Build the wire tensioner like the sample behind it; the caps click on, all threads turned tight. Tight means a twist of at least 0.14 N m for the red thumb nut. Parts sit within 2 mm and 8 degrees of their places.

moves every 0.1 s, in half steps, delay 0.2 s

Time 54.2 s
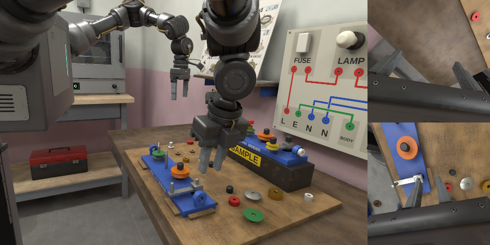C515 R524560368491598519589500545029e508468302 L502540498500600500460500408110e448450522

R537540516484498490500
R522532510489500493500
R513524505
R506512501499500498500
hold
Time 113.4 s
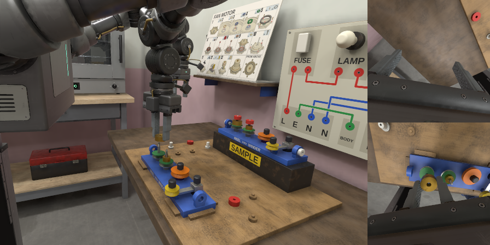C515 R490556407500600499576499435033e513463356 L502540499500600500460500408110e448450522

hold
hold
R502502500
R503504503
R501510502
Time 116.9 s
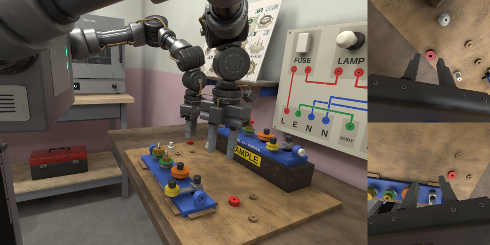C515 R531556378499600500576501435042e514465324 L515571458500600500457500410036e475471495

R510510494
hold
hold
hold
hold
hold
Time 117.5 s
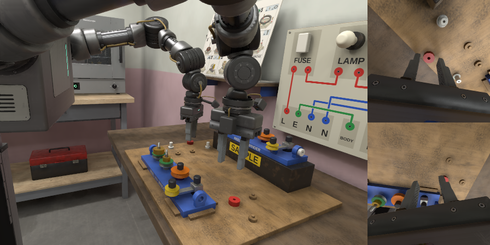C515 R536560375500600500576500435042e515469322 L515572457500600500456500410036e475473494

R500498502
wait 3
L498504500
L496510499
L498514501
L500514502
L500512500
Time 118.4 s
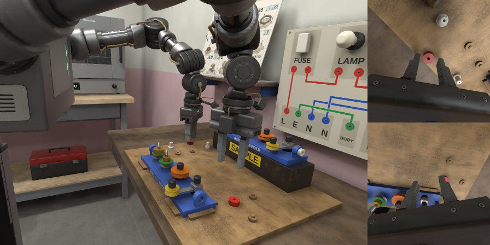C515 R536559376500600500576500435042e515468322 L514574457500600500456500410036e476473494

L500510498500500500464
L500506500
L498504500
hold
hold
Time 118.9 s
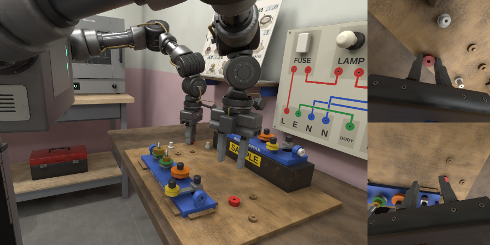C515 R536559376500600500576500435042e515468322 L515576457500600500457500410025e476476494

hold
L498500500
L495490495
L491480485500504500500
L485470469500508500500
L476466450500512500500
L467462434500518500500e500464467
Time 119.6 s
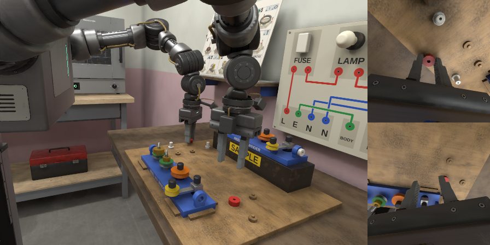C515 R536560376500600500576500435042e515468322 L513574455500600500455500411025e476474494

L463462427500524500500e500462459
L460462422500526500500e501466455
L460464424500526500500e502472453
L460466422500528502500e501472449
L458468421500528502500e500474444
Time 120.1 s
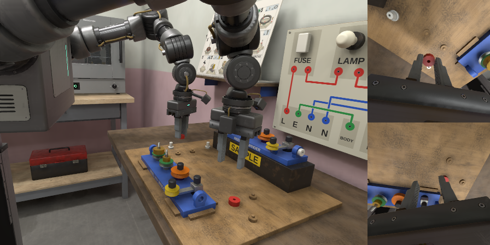C515 R536559376500600500576500435042e515468322 L504563436501600500438501421025e476466485

L459472419500526500500e498476442
L461476420500522500500e496480441
L464484429498518501500e497488446
L469492443498514501500
L479504460500510500500
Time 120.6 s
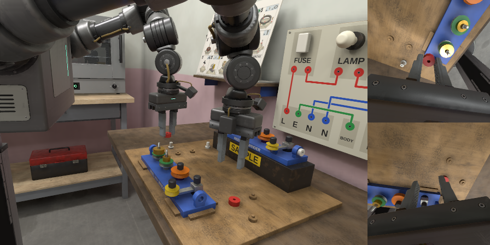C515 R536560376500600500576500435042e515469322 L493556415500600500422500438025e476459469

L488512476500506500500
hold
L499502498
hold
L500500502
